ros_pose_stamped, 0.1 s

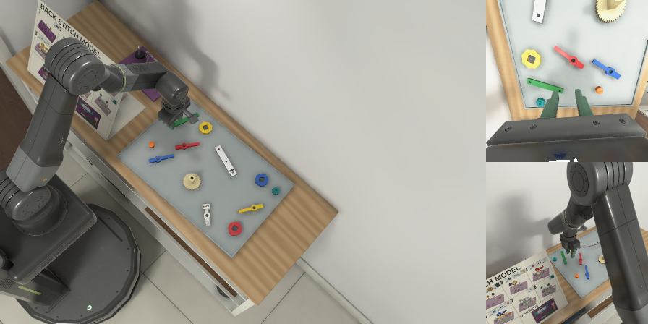R 572 -76 947, 0 0 -100, -100 -9 0, 32. Base. Camera 96 -619 2376, 35 18 -92, 67 -73 11
pose: {position: {x: 0.5724, y: -0.0757, z: 0.9466}, orientation: {x: -0.740, y: 0.673, z: 0.000, w: 0.003}}
gripper: {position: 0.0319}
base: {forward: 0.0000, left: 0.0000, turn_left: 0.000}

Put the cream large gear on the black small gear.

pose: {position: {x: 0.5499, y: -0.1253, z: 0.9460}, orientation: {x: -0.747, y: 0.665, z: -0.001, w: 0.001}}
base: {forward: 0.0002, left: 0.0000, turn_left: 0.000}
